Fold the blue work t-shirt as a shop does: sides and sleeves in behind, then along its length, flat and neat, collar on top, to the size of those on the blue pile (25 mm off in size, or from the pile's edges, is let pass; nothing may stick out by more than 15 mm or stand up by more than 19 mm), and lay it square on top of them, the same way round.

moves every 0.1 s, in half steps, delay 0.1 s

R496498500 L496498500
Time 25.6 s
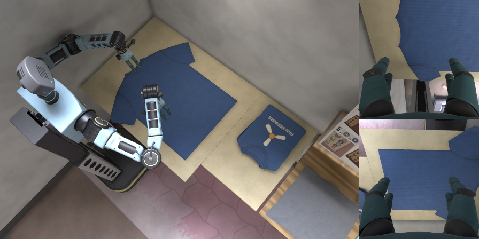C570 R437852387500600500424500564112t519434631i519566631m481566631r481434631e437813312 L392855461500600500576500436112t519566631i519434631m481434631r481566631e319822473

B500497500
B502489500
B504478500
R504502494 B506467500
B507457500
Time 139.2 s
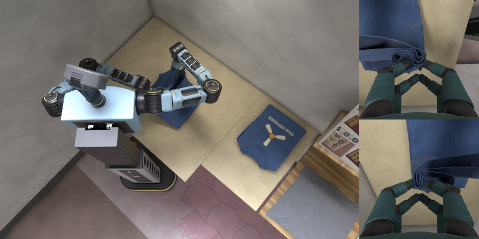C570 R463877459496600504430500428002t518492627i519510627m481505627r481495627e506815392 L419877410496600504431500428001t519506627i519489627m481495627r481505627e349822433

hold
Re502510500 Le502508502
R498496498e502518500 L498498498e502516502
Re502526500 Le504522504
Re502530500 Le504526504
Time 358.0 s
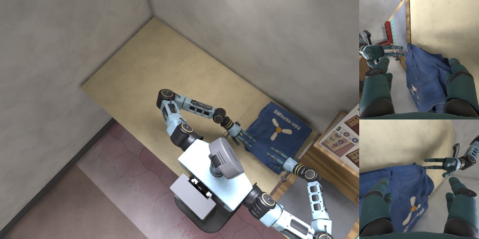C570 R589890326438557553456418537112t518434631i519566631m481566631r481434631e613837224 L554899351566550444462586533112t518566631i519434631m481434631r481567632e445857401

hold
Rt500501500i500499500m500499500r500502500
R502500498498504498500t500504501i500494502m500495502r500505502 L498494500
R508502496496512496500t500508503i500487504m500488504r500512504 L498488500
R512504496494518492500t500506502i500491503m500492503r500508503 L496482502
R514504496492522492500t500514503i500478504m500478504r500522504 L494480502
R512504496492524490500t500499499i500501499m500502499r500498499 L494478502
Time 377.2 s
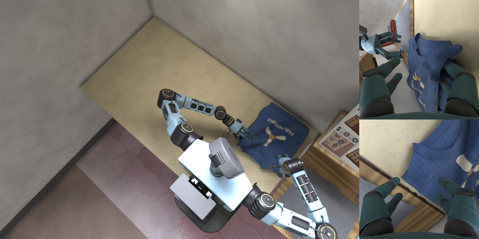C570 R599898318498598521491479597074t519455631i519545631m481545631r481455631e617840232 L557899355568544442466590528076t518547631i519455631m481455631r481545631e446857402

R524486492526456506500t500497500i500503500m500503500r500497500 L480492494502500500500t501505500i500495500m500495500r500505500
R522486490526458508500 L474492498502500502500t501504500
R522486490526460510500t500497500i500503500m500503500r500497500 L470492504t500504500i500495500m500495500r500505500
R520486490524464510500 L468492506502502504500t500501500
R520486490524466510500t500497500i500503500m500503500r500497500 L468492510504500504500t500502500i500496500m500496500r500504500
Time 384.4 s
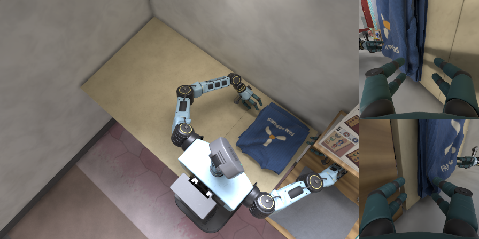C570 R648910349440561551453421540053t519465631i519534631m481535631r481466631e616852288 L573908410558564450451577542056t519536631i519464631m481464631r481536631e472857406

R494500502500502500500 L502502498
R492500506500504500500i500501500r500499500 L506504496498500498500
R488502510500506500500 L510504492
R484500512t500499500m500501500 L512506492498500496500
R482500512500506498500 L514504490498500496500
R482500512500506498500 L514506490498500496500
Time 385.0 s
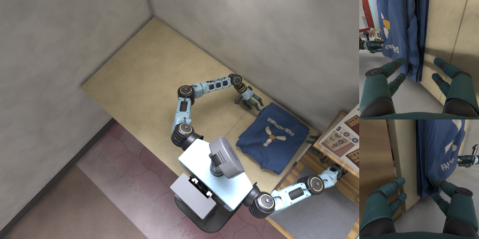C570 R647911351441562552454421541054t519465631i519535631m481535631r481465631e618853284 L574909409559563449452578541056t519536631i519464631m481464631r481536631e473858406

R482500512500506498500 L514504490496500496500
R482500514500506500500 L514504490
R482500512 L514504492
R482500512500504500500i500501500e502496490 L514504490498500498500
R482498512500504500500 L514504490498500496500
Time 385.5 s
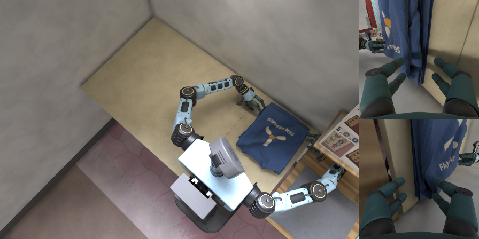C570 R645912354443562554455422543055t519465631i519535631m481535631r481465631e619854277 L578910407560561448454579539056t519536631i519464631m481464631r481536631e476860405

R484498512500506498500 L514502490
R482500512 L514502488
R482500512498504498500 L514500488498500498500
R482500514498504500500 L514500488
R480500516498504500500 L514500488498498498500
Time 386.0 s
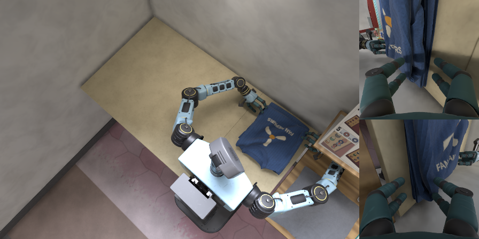C570 R642912357445563556456422545055t519465631i519536631m481535631r481465631e620853274 L581911405561559447455581538056t519536631i519464631m481464631r481536631e478861404

R480500516498504498500 L516500486
R480498514500504498500 L516500486
R482498512500504498500 L514500486500500498500
R484498510 L512500490t500499500
R488498508 L508498492
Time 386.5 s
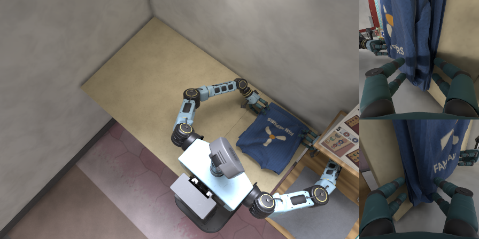C570 R639912360447564556456423547055t519465631i519536631m481535631r481465631e620853273 L584911403562558447456581537056t519536631i519464631m481464631r481536631e481862403

Rt500501500i500499500m500499500r500501500 Li500501500m500501500r500499500
R494494502t500505500i500492500m500492500r500508500 L502494496t500494499i500510499m500509499r500490499
R496492500t500504500i500496500m500496500r500503500 Lt500496500i500504500m500504500r500496500
R498488498t500511498i500484497m500484497r500516497 L498492498t500489499i500516498m500516498r500484498
R498488498t500503500i500498500m500498500r500502500 L496490500t500497501i500501501m500502501r500498501
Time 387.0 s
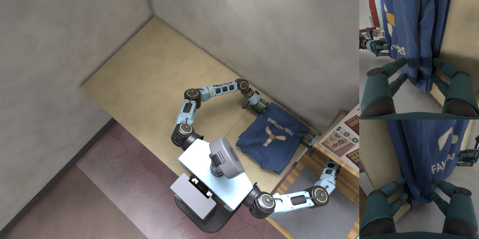C570 R637912361448564557457423547048t519468631i519532631m481531631r481469631e620853272 L586911402562558447456582537046t519532630i519469631m481469630r481531631e482862403

R500488496t500511498i500483496m500483496r500517496 L496490500t500489498i500517496m500517496r500483496
R500490496t500520494i500471489m500471489r500529489 L496490500t500479493i500530488m500530488r500470488
Rt500519494i500473490m500473490r500527490 L496494500t500481494i500528489m500527490r500472489
Rt500510497i500487496m500487496r500513496 Lt500490498i500514496m500513496r500486496
Rt500500503i500503504m500501503r500499503 Lt500498501i500502501m500504500r500495500
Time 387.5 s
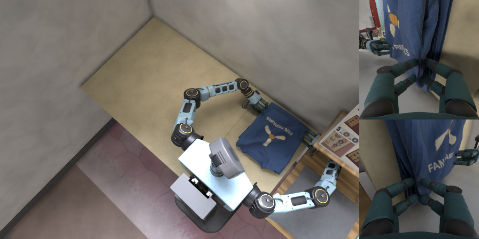C570 R638910361448564557457423547005t519487627i519507624m481508625r481492625e621853271 L585910402562558447456582537005t519514627i519492625m481490626r481510626e481862403

Rt500499503i500504504m500503503r500498503 Lt500499502i500500502m500502501r500497501
R498498498t500494503i500509504m500509504r500492504 L496498500t500504502i500493503m500496502r500505502
Rt500490502i500515504m500515504r500485504 Lt500510502i500485504m500488503r500513503
Rt500489501i500516503m500516503r500484503 Lt500512502i500483503m500485503r500515503
Rt500492501 Lm500487502r500514502
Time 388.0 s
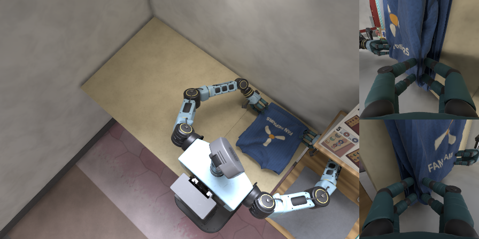C570 R638910361448564557457423547018t519481630i519515629m481515629r481485629e621853271 L585909402562558447456582537015t519518630i519486629m481485629r481515629e481861403

Lr500507501
Lm500497500
Ri500501500
Rt500505499i500492499m500493499r500507499 L498500500t500495499i500508499m500508499r500492498
Rt500514496i500478493m500479494r500521494 Lt500484495i500523493m500523493r500477492
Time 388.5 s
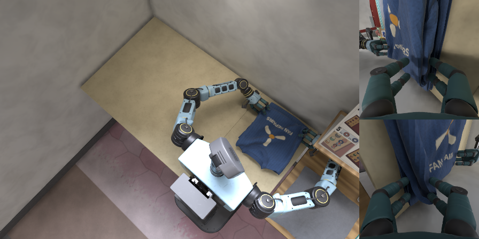C570 R638910361448564557457423547037t519473631i519527631m481526631r481474631e621853271 L585909402562558447456582537037t519527631i519473631m481473631r481526631e481861403

R498500498498500498500t500524490i500464483m500465484r500535484 L498502500t500474489i500538482m500537482r500462481
R498502498t500531484i500457471m500457472r500543472 L498502498t500469484i500543472m500542472r500457472
R498502496t500525486i500467476m500467476r500534476 L498504498500500502500t500476488i500533477m500534477r500466477
R498504496t500521490i500471481m500471481r500530480 L498504498t500478489i500531479m500532478r500468478
R496504496498500498500t500522489i500470479m500469479r500531478 L498504498502500502500t500478489i500532478m500533477r500467477
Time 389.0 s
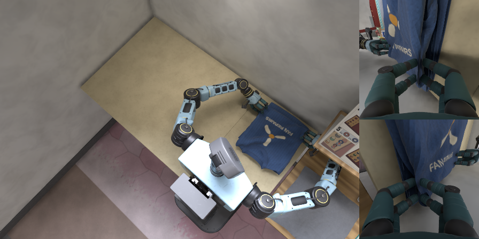C570 R638910360448565556456424547003t519488626i519507625m481508626r481492626e621852271 L585910402562558447456582537004t519512627i519492626m481490627r481509626e481862403

R498504498t500523488i500469478m500468477r500532477 L498504498t499477487i500533476m500534475r500466475
Rt500524487i500468476m500467476r500533475 L498504498m500535475
R498502498498502498500 L498504498502500502500t500476487
R496502498i500467476 L500504498
R496502498498500498500m500467475 L500504498502500502500
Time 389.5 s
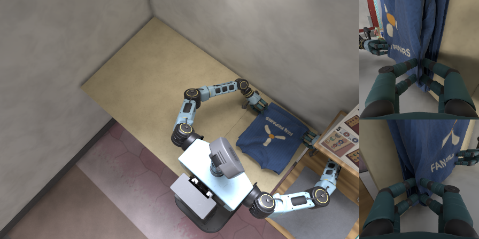C570 R638911360449566555455425548003t519489627i519508626m481508627r481492627e621853271 L585911402561559448455581538004t519511627i519491627m481490627r481509627e481862403

R496502498t500524486i500467475r500534474 Li500534475m500535474r500465474
Ri500467475 L498502498t499476486
Rt500525486 Li500534474
hold
R498500498
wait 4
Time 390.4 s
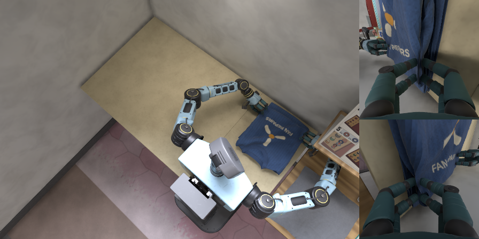C570 R638912360449567555455425549003t519489628i519508627m481508627r481492627e621853271 L585912402561560448454580539004t519511628i519491627m481490628r481509628e482862403

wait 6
R498496500 L500496500
R498492500 L500494500
R498490500 L500492500e508490504
R498490500 L500490502
R498490500 L500490502
R498492502 L500492504
L502494504
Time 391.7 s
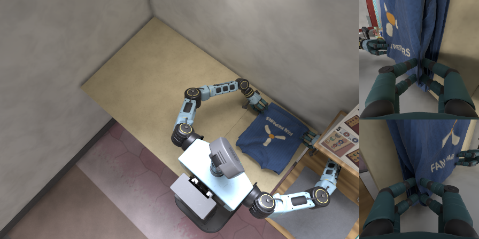C570 R638911360449567555455425549003t519489628i519508627m481508627r481492627e621852271 L585911403561560448454580539004t519511628i519491627m481490628r481509628e482860404

R498496502 L504496504
R498498504 L504498506
R500498504 L504498506
R502498506 L506498508
R502498508498500498500 L508498510
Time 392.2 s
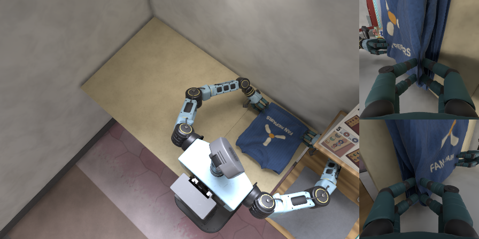C570 R638910361449567555455425549003t519489628i519508627m481508627r481492627e621852272 L586910404561560448454580539004t519511628i519491627m481490628r481509628e484860404

R502498508 L508498512
R502498510 L508498512
R504498510 L508500514
R502496510 L510500514502500500500
R504498510 L510498512
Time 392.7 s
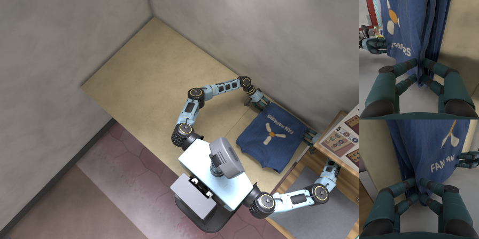C570 R639910363450567554454426550003t519489628i519508627m481508627r481492627e620852275 L588910406561560448454580538004t519511628i519491627m481490628r481509628e487860403

R504498510 L510498512
R504498510 L510498512
R502498508500502498500 L508498510
R500498506 L506498510
R500498504 L506498506
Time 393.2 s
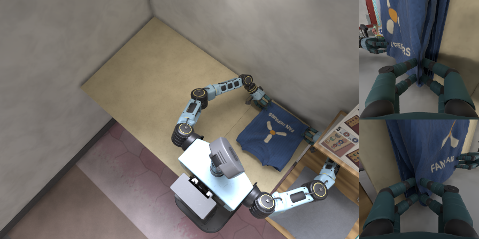C570 R640910365450567554454426550003t519489628i519508627m481508627r481492627e619852279 L591910409561560448454580539004t519511628i519491627m481490628r481509628e491859402

R500498504 L504498506
R500500504 L502500504
R498502502 L502502504
R498504502 L500504502
R498506500 L500506500
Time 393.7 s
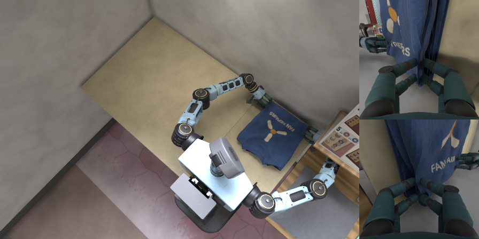C570 R641910366451568554454426550003t519489628i519508627m481508627r481492627e619852280 L592910410561560448454580539004t519511628i519491627m481490628r481509628e494859401

R498506500 L498506500
R496504500 L498506500
hold
hold
Lr500464473
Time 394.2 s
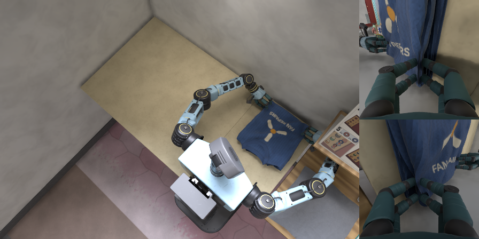C570 R641912366451568555454426550003t519489628i519507627m481508627r481492627e618852281 L592912411561560448454580539004t519511628i519491627m481490628r481509628e495859400

hold
hold
Lm500536473
hold
hold
R496498500
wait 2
R496498498
hold
L498498498
R498496498 L500496498
hold
Rt500524486i500467476m500467476r500533475 Lt500478489i500531479m500533478r500468478
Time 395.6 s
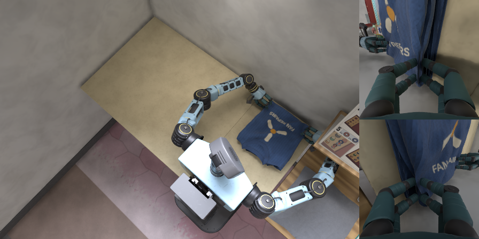C570 R640912366451568554454427550003t519489628i519507627m481508627r481492627e619852281 L592912411561560448454580539004t519511628i519491627m481490628r481509628e495859400

R498496498t500516493i500477487m500477487r500523487 Lt500483493i500524486m500526485r500475485
R498496498t500501500i500498500m500498500r500502500 Lt500486494i500521489m500523488r500478488
R500496496t500493503i500511504m500511504r500490504 L496496498t500492497i500513494m500514493r500486493
R500496496500500502500t500489503i500516504m500516504r500485504 L496496500t500504501i500497501m500498500r500503500
R500496496t500488502i500517503m500517503r500484503 Lt500510503i500488503m500489503r500512503
R500496496 L496496500t500514503i500484504m500485503r500516503
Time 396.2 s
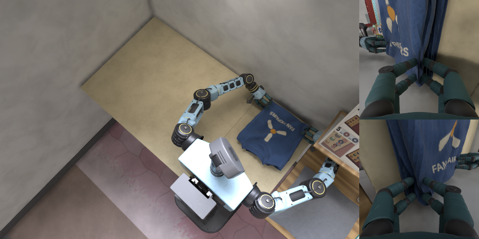C570 R641911366450568554454426550021t519481631i519517631m481517630r481483631e619852281 L592911411561560448454580539007t519513629i519490628m481489629r481511629e495859400

R502496494502500500500t500496500i500505500m500505500r500495500 L494496500t500513502i500484503m500484503r500516503
R502498494t500497500i500503500m500504500r500496500 L494496500t500508500i500490501m500490501r500510501
R502498492502500500500 L494498500m500495500r500504500
R502498492t500496500i500504500m500504500r500496500 L494498502t500503500i500496500m500497500r500503500
R504498492502498502500 L492498502t500502500i500498500
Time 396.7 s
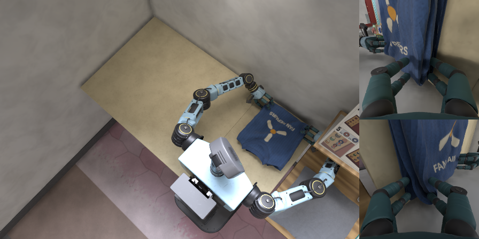C570 R642911365450567555455426549036t519474631i519526631m481526631r481474631e618852281 L592911411561560448454580539038t519527631i519473631m481473631r481527631e494859401

R504496490t500496500i500505500m500505500r500495500 L490496504t500504500i500496500m500496500r500504500
R504496490502498502500t500497500 L490496502
R504496488502500502500t500496500i500505500m500505500r500495500 L490496504t500504500i500495500m500495500r500505500
R504498486502500502500 L488496504
R504498486502500502500t500496500i500504500m500505500r500496500 L488496504t500504500i500496500m500496500r500504500
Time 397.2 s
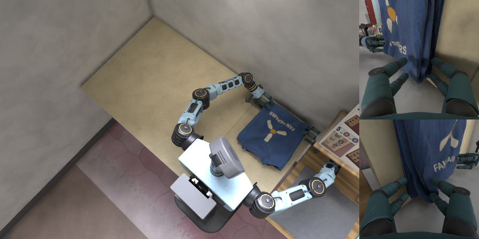C570 R643911364449565555455424548047t519469631i519532631m481531631r481468631e618853282 L590911412561560448454580539047t519532631i519469631m481469631r481531631e493859401

R506498486502498502500t500497500i500503500 L486496504
R506498486504498502500t500496500i500504500m500505500r500496500 L486496504t500504500i500496500m500496500r500504500
R506496484504498502500t500497500 L486498506
R506496482504498504500t500497500i500503500r500497500 L484496506i500497500m500497500r500503500
R508494474504498504500 L478492504t500501500
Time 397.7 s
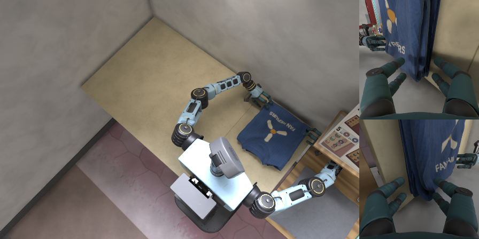C570 R645911361447564556456423546057t519464631i519536631m481536631r481464631e618853283 L588910413561560448454580539056t519537631i519464631m481464631r481536631e491859402

R506492468506498506500t500498500i500502500m500502500r500498500 L470488502t500502500i500498500m500498500r500502500
R504492460506498506500 L464486500
R500490458506496506500t500498500i500502500m500502500r500498500 L462486494t500502500i500498500m500498500r500502500
R496490458 L462484490
R490490458504496504500t500498500i500502500m500502500r500498500e512496456 L464484486t500502500i500497500m500497500r500503500e458494514
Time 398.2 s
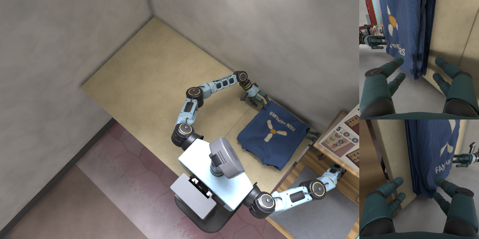C570 R647909355444559558458420542061t519461631i519538631m481538631r481462631e618853280 L583908414561560449454580539060t519539631i519462631m481462631r481538631e485859404

R484490460504496504500i500502500r500498500 L466484482e458490512
R480492460t500498500i500503500m500503500r500497500 L466482476t500503500i500497500m500497500r500503500
R472492460502496502500m500502500 L466480470t500502500
R466492456502494502500t500498500i500503500m500503500r500497500 L466480466t500503500i500497500m500497500r500503500
R460492452t500498500 L464480462
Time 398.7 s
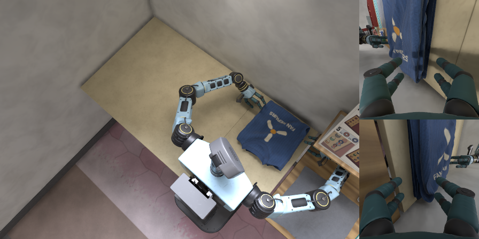C570 R644908348441557557459418540066t519459631i519541631m481541631r481459631e621853268 L576905410561560449454580539066t519541631i519459631m481459631r481541631e475857406

R457490448502494502500t500497500i500503500m500503500r500497500 L462478458t500503500i500497500m500497500r500503500
R453490446500494502500 L460476454
R451490444500494502500t500497500i500503500m500503500r500497500 L458476450498502498500t500503500i500496500m500496500r500504500
R449492444500494502500 L455476448
R447490445t500497500i500503500m500504500r500497500e493478434 L455476448t500504500i500496500m500496500r500504500
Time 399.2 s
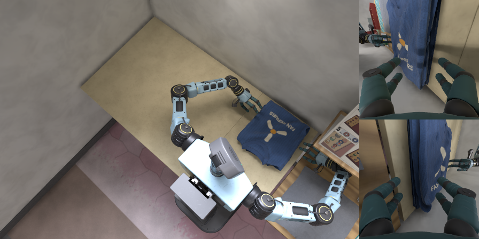C570 R635907338439556556458417538073t519455631i519544631m481544631r481456631e621851253 L569901401561560449454580539074t519545631i519455631m481455632r481545631e464856407

R449490444502494500500m500503500r500497500 L455476448
R449490444t500497500i500504500m500504500r500496500 L455476448498500500500t500504500i500496500m500496500r500504500
R451490446 L455476448
R454488450t500496500i500504500m500504500r500496500 L458476450t500503500i500496500m500496500r500504500
R454486452i500503500 L460478450
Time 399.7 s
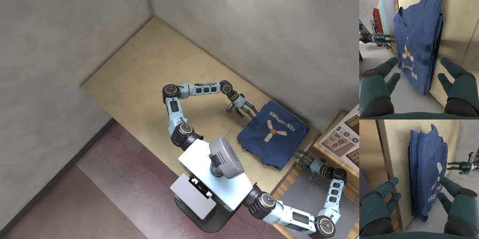C570 R626905327438556555457417536080t519452631i519548631m481548631r481452631e619847240 L561896391562560448455580539083t519550631i519451632m481451632r481549632e453852406

R456484456t500495500i500505500m500505500r500495500 L464478452t500504500i500496500m500496500r500504500
R454480456498498500500 L466478454
R456478458t500495500i500506500m500505500r500495500 L468478454t500504500i500496500m500496500r500504500
R456474458i500504500 L468478454
R456472460498500498500t500495500i500505500m500505500r500495500 L470478454t500504500i500496500m500495500r500504500
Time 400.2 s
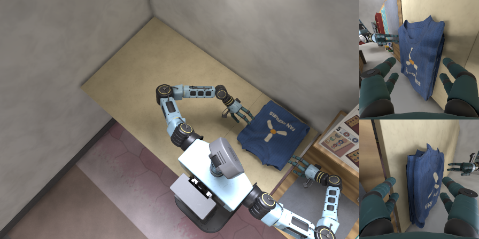C570 R617902319438557554457418537093t519446631i519554631m481554631r481446631e616841229 L554892382562559448455580538092t519554631i519446632m481446632r481554632e445849404

R458470464 L472478456m500496499
R462470470498498498500t500496500i500505500m500505500r500495500 L472478456t500504499i500495499m500495499r500505499
R466470474496498498500 L474478454t500502500
R470468478496498498500t500496500i500504500m500504500r500496500 L476480454500502502500t500504500i500495500m500496500r500505500
R474466482496500496500m500503500 L478480454i500497500r500503500
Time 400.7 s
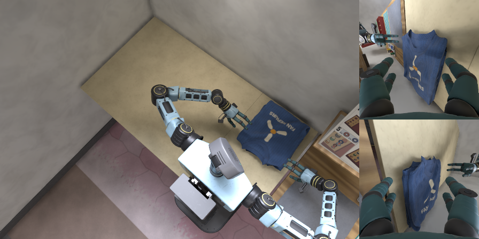C570 R610896312439559553455419538104t519440631i519560631m481560631r481440631e612834221 L549888374561559448455580538102t519559631i519441631m481441631r481559631e439845403

R474464486496500496500t500496500i500504500m500504500r500496500 L478480454502500502500t500504500i500496500m500496500r500504500
R476462488496500496500 L478478454
R476460490496500496500t500497500i500504500m500504500r500496500 L480480454502500502500t500504500i500496500m500496500r500504500
R480458494496498494500 L482480454
R484462496496500494500 L484482460
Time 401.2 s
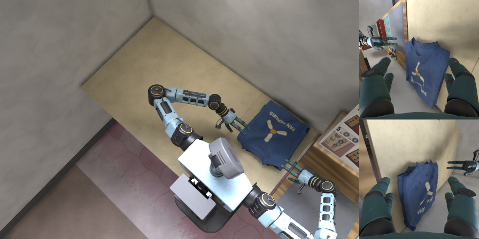C570 R605889310441562551453422541112t519435631i519565631m481565631r481435631e608829217 L545884365561561449453579539112t519565631i519436631m481435631r481564631e436842401

R488472498 L488486472i500499500r500501500
hold
hold
R498498500
L498500498
hold
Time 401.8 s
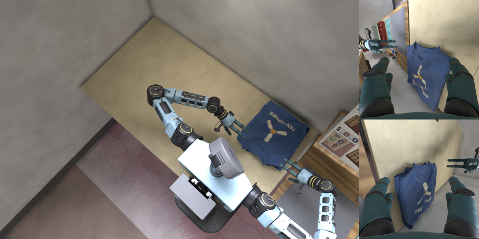C570 R604885309442564550451423542112t519434631i519566631m481567631r481434631e606827215 L543882361560561449453579540112t519566631i519434631m481434631r481566631e435841401

hold
R500504500502500502500 L490504506
R504510500506500506500 L482508516
R506516500508500508500 L476512522
R508518500508500510500 L474514524
R508518500508500510500 L474516522500500498500
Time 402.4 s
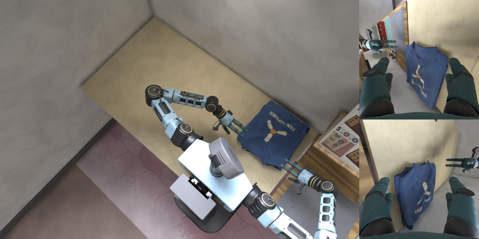C570 R604887310440561552454421539112t519434631i519566631m481567631r481434631e607827215 L541884363560561449453579539112t519566631i519434631m481434631r481566631e433839400

R510518500508500510500 L476516520
R508516502510500510500 L480516516498500498500
R508516502510500510500 L484516512498500498500
R506512502 L490512508498500498500
R504506502504500504500
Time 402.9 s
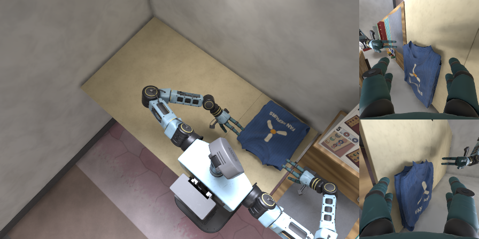C570 R606890310436553555460415534112t519434631i519566631m481567631r481434631e609830217 L537887366561560448454580539112t519566631i519434631m481434631r481566631e429837397

hold
hold
hold
R502504500502500504500 L498506500500500498500
R504508502506500506500 L498514502498500498500
R508514504508500510500 L498520504496500496500
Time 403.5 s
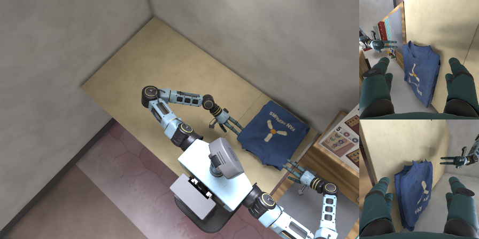C570 R607891310435551556461414533112t519434631i519566631m481567631r481434631e609831218 L537888367561559448455580538112t519566631i519434631m481434631r481566631e429836397

R508514506510500512500 L500522506496500496500
R510516506510500512500 L502522508496500494500
R510514508510500512500 L502524508496500494500
R510514510510500512500 L504524508496500494500
R510514512510500512500 L506526508494500494500
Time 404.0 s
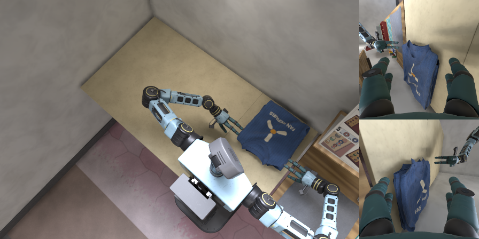C570 R609893312431543559468410528112t519434631i519566631m481566631r481434631e611835221 L537892368563556446457583536112t519566631i519434631m481434631r481566631e429838397

R512514512510500512500 L510528508494500492500
R512514514512500512500 L514528508494500492500
R512514514512500512500 L516530506494500490500e520522510
R510512514510502512500 L516528504492500492500
R506510510508502508500 L512522502
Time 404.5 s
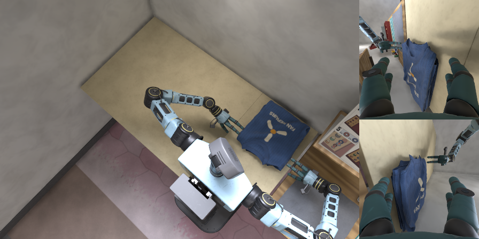C570 R611896314428532561476405521112t519434631i519566631m481566631r481434631e614840226 L540897370566550444462586533112t519566631i519434631m481434631r481566631e432842398

L506512502496498496500
R500502502 L502504500500498498500
hold
hold
L498500500
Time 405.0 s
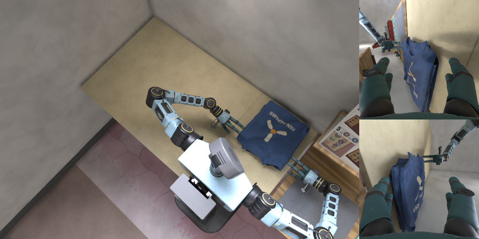C570 R612897316427527563479404518112t519434631i519566631m481566631r481434631e615843228 L541900370567547443464588530112t519566631i519434631m481434631r481566631e434844399

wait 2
L502500504t500497501i500505502m500505502r500495502
L504502510t500488504i500518505m500518505r500482505
L508504514498500498500t500495501i500505502m500505502r500495502
L510506516t500488503i500519504m500519504r500481504
L510506516t500502498i500496497m500496497r500504497
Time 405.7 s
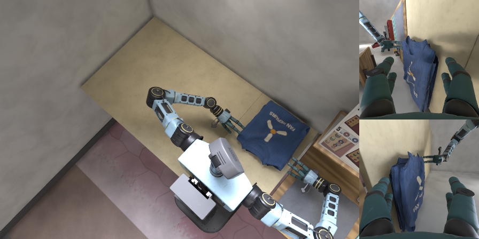C570 R612897316427527563479404518112t519434631i519566631m481566631r481434631e615843228 L542900371567547443464588530098t519558634i519444634m481444634r481556634e434845400

L510506514t500502498
L510506512500500498500t500504497i500493496m500492496r500508496
L510506512t500500499i500498498m500498498r500502498
L510506512498500498500t500497499i500502499m500502499r500498499
L510506510498500498500t500496499i500503499m500503499r500497499
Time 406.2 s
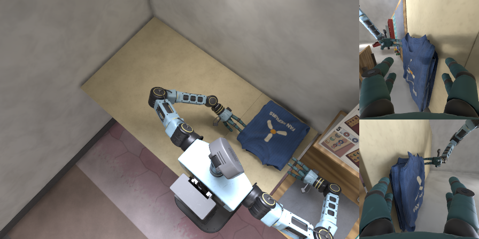C570 R612897316427527563479404518112t519434631i519566631m481566631r481434631e615843228 L544902374568546442465589530101t519559632i519442632m481442632r481559632e436847400

L510506508498500498500t500496500i500504500m500504500r500496500
L510506506498500498500t500495500i500504500m500504500r500496500
L510506506498500498500t500495500i500505500m500505500r500495500
L510506506t500495500
L510506504498500496500t500495500i500504500m500504500r500496500
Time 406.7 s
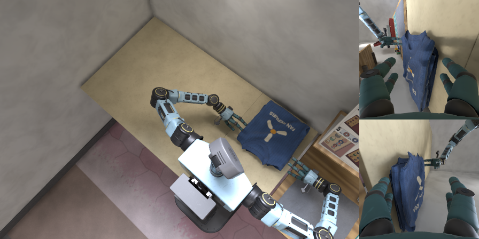C570 R613897316427527563479404518112t519434631i519566631m481566631r481434631e615843228 L547903376568544442466590528089t519552631i519447631m481447631r481553631e439850401

L510506504t500495500i500505500m500505500r500495500
L508506504t500495500i500505500m500505500r500495500
L508504502498500498500t500495500i500505500m500505500r500495500
L508506502498500498500t500495500i500505500m500505500r500495500
L510506502498500496500t500495500i500505500m500505500r500495500
